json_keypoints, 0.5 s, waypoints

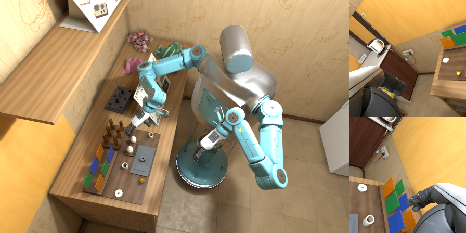R 519 -146 288, 5 -2 -100, 99 -9 5, 96, tips 15 -12 123, 24 105 124, 6 106 125. L 376 171 388, 0 0 -100, -100 0 0, 96, tips 15 12 123, 21 -106 124, 4 -106 125. Base. Camera 807 391 1271, -41 -41 -82, -77 63 7
{"right": {"points": [513.3, -143.2, 408.0, 461.1, -140.7, 285.4, 576.5, -151.5, 291.0], "thumb": [15.1, -12.0, 123.1], "index": [24.0, 105.4, 124.3], "middle": [6.2, 106.3, 125.3]}, "left": {"points": [376.0, 171.4, 507.7, 318.0, 171.3, 387.7, 434.0, 171.3, 387.7], "thumb": [15.2, 12.0, 123.1], "index": [21.2, -105.7, 124.2], "middle": [4.1, -106.2, 125.3]}, "base": [0.0, 0.0, 0.000]}

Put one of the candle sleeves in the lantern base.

{"right": {"points": [465.3, -138.7, 304.7, 416.1, -126.0, 181.5, 528.2, -155.0, 188.3], "index": [24.1, 105.5, 124.3], "middle": [6.1, 106.3, 125.3]}, "left": {"points": [375.9, 171.4, 507.6, 317.9, 171.3, 387.6, 433.9, 171.3, 387.6]}, "base": [-0.1, -0.1, 0.000]}
